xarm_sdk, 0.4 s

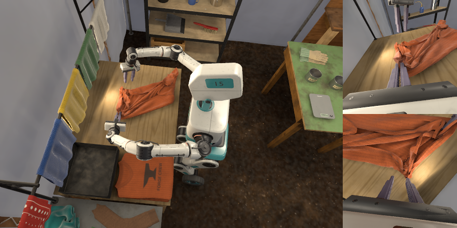R 616 -252 905, 15 15 -98, 77 60 21, 42. L 615 18 874, 18 -85 -50, -98 -16 -9, 5. Base. Camera 203 672 2304, 3 -46 -89, -98 -18 6
right.set_servo_cartesian([616.3, -252.5, 905.1, 167.6, -1.6, 128.1])
right.set_gripper_position(279)
left.set_servo_cartesian([615.3, 18.1, 873.5, -170.0, -59.8, -89.6])
left.set_gripper_position(35)
base.move(0.0, 0.0, 0.0)

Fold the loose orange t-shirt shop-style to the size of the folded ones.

right.set_servo_cartesian([621.9, -240.4, 897.1, 168.7, 6.5, 138.4])
right.set_gripper_position(252)
left.set_servo_cartesian([615.4, 18.1, 873.6, -170.1, -59.8, -89.6])
left.set_gripper_position(44)
base.move(-0.3, 0.0, 0.0)
